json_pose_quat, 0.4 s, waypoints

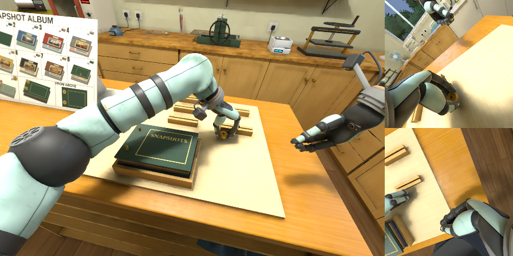R 422 -279 124, 3 91 -41, -2 -41 -91, 0, tips 13 34 104, 20 41 105, 6 41 105. L 556 -182 30, 0 0 -100, 3 100 0, 15, tips 13 -25 104, 20 -51 105, 5 -53 105. Base. Head -10 23. Camera 254 -19 335, 73 -16 -66, -17 -98 5
{"right": {"position": [0.422, -0.279, 0.124], "rotation": [0.544, -0.839, 0.019, -0.008], "gripper": 0.000, "thumb": [0.013, 0.034, 0.104], "index": [0.020, 0.041, 0.105], "middle": [0.006, 0.041, 0.105]}, "left": {"position": [0.556, -0.182, 0.030], "rotation": [0.000, -0.014, -1.000, -0.001], "gripper": 0.015, "thumb": [0.013, -0.025, 0.104], "index": [0.020, -0.051, 0.105], "middle": [0.005, -0.053, 0.105]}, "base": [0.000, 0.000, 0.000], "head": [-0.176, 0.403]}

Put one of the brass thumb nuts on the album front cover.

{"right": {"position": [0.422, -0.276, 0.124], "thumb": [0.013, 0.037, 0.103], "index": [0.019, 0.039, 0.104], "middle": [0.006, 0.040, 0.104]}, "left": {"position": [0.556, -0.174, 0.082], "rotation": [0.002, 0.142, -0.990, 0.002], "gripper": 0.000, "thumb": [0.015, -0.040, 0.099], "index": [0.019, -0.044, 0.103], "middle": [0.005, -0.046, 0.102]}, "head": [-0.175, 0.403]}
